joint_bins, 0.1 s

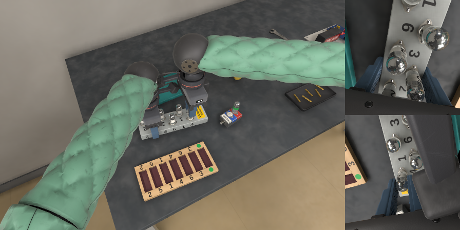R joints 90 -8 -90 54 90 -90 -29, 871 304 870, -1 0 -100, 100 2 -1, 17. L joints 100 51 -111 83 98 -77 -60, 885 425 817, 0 0 -100, -100 1 0, 60. Torso joints 538. Camera 508 445 1396, 56 -13 -82, -29 -96 -5

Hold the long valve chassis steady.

128 128 128 128 128 128 128 22 128 128 128 128 128 128 128 125 128
